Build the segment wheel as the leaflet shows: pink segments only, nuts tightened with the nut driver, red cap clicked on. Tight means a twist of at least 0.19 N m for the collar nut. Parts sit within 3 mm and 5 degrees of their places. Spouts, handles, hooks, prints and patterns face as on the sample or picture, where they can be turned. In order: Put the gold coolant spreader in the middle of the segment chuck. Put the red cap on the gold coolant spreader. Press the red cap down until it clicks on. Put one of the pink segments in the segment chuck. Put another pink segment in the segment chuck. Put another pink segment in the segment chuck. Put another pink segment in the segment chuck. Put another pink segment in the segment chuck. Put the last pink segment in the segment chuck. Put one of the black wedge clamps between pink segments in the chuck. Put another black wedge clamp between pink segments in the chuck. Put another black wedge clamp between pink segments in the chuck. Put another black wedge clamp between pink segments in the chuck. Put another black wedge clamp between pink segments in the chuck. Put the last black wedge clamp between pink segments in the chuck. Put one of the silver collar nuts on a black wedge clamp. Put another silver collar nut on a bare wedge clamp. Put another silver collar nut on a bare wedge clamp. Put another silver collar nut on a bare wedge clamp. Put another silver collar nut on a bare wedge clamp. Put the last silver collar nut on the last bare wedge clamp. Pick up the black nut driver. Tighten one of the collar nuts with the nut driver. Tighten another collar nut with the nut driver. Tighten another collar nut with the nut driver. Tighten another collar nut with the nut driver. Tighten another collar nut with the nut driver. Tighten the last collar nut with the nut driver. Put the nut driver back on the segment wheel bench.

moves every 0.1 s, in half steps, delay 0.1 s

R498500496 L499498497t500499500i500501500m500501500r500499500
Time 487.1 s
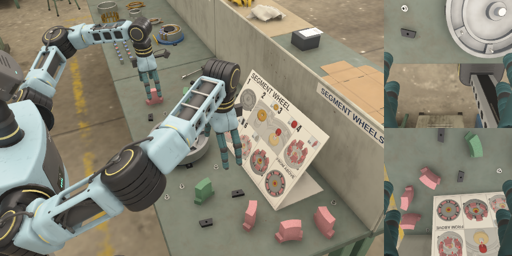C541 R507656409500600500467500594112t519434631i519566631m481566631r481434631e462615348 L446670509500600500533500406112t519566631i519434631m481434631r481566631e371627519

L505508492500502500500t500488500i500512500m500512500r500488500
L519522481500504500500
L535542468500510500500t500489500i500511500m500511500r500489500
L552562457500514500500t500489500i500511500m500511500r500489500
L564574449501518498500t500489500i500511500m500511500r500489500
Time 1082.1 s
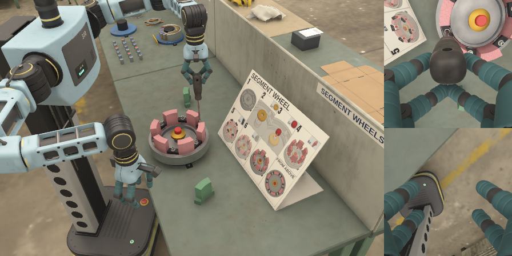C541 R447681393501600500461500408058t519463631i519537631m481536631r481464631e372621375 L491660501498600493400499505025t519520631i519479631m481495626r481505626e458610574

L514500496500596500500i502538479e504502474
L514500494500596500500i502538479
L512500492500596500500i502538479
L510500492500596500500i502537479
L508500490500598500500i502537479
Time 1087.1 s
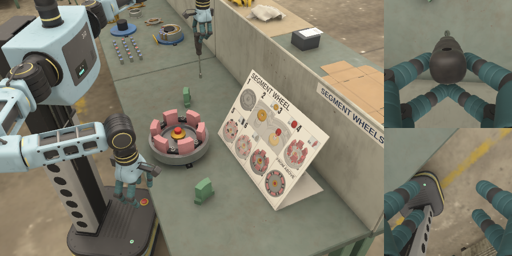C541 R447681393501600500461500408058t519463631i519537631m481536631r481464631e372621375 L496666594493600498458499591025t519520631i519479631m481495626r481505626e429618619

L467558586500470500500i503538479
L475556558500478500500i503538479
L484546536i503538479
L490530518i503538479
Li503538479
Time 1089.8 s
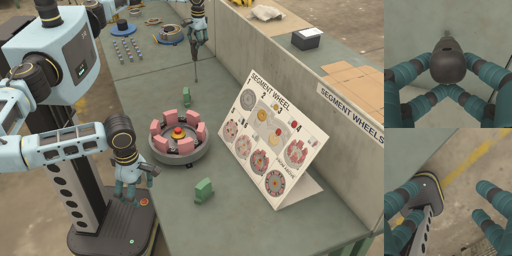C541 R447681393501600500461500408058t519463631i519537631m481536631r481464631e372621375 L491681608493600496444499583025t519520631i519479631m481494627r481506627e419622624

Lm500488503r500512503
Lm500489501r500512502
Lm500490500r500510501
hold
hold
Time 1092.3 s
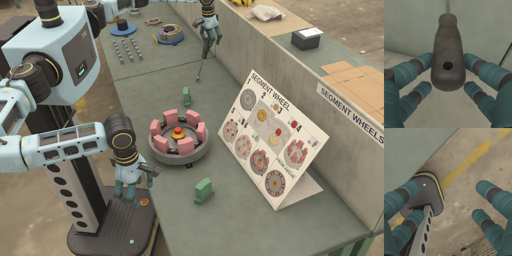C541 R447681393501600500461500408058t519463631i519537631m481536631r481464631e372621375 L508685620506600504444501583025t518521631i519479631m481473631r481527631e428623619

L521578574522500470500
L503588576522500470500
L489594570520502470500
L481598562520502472500
L477598550518500474500
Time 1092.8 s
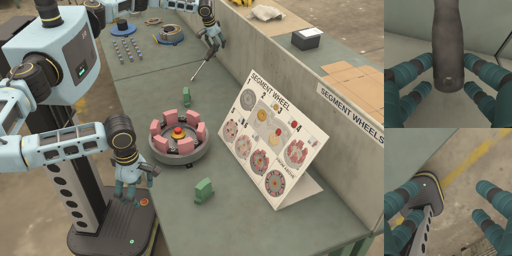C541 R447681393501600500461500408058t519463631i519537631m481536631r481464631e372621375 L514699634524596516444500583025t518521631i519479631m481473631r481527631e426627620

L478594538518500476500
L482586528
L486578520e512520490
L492564512
L496552508
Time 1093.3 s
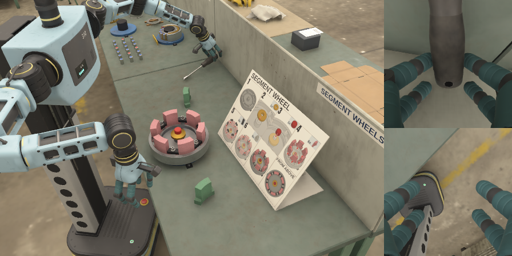C541 R447681393501600500461500408058t519463631i519537631m481536631r481464631e372621375 L511717642537590525444500583025t518521631i519479631m481473631r481527631e424631621

L498536504502502498500
L498522502
L498512500
hold
hold
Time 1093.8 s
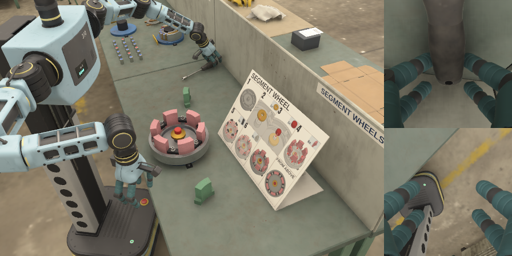C541 R447681393501600500461500408058t519463631i519537631m481536631r481464631e372621375 L511724643537589525444500583025t518521631i519479631m481473631r481527631e427634619

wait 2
L498500500t500488496i500521492
Lt499500500i500499500
Lt500502500i500498500m500498500r500502500
L498498500t500504500i500496500m500495500r500505500
L498494500t501510500i500492500m500493500r500507500
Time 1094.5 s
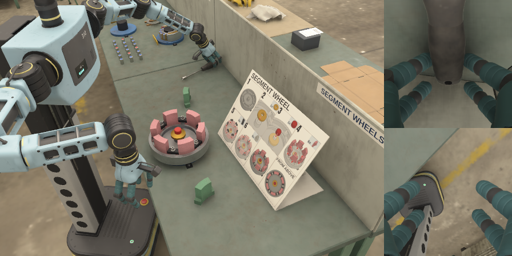C541 R447681393501600500461500408058t519463631i519537631m481536631r481464631e372621375 L511725643538589525444500583029t518522631i519477631m481473631r481527631e427634618

L498488500t500510500i500491500m500497500r500503500
L496470500t500506500i500494500
L492448500t500501500
L482418502
L472394504
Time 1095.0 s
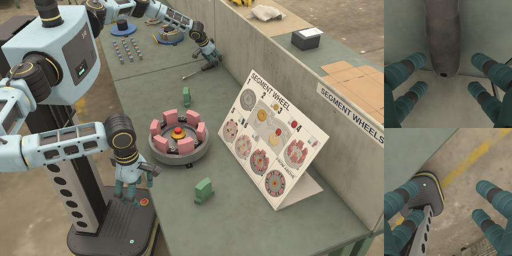C541 R447681393501600500461500408058t519463631i519537631m481536631r481464631e372621375 L511721643538589525444500583047t518532631i519469631m481468631r481532631e425633620

L462378506
L456370506
L456378506
L456392506
L462416504
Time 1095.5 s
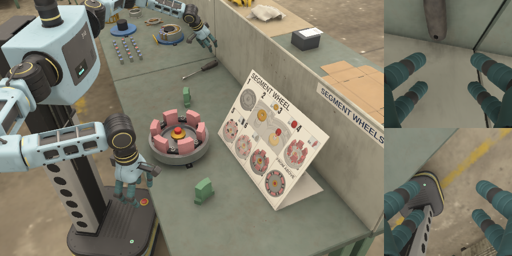C541 R447681393501600500461500408058t519463631i519537631m481536631r481464631e372621375 L505699644538589526444500583046t518531631i519469631m481468631r481532631e412624627

L466438504
L476462502
L486480502
hold
hold
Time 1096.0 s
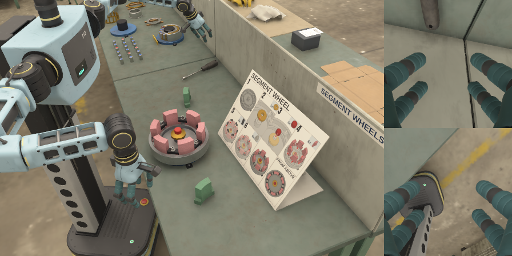C541 R447681393501600500461500408058t519463631i519537631m481536631r481464631e372621375 L499688645538589525444500583046t518531631i519469631m481468631r481532631e403621629

hold
hold
hold
hold
hold
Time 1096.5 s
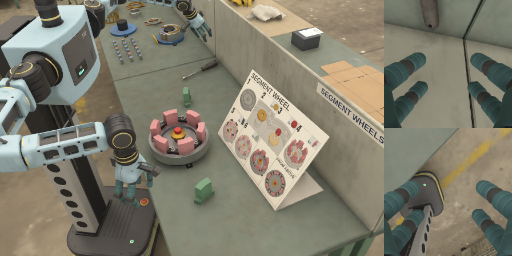C541 R447681393501600500461500408058t519463631i519537631m481536631r481464631e372621375 L499687645538589525444500583046t518531631i519469631m481468631r481532631e403621629

hold
hold
hold
hold
hold
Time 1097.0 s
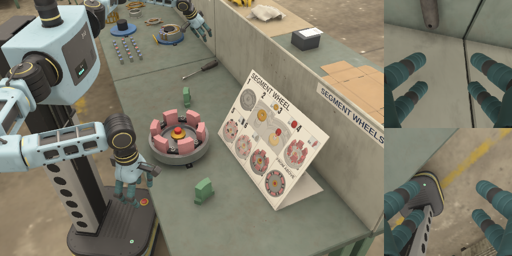C541 R447681393501600500461500408058t519463631i519537631m481536631r481464631e372621375 L499687645538589525444500583046t518531631i519469631m481468631r481532631e403621629

done
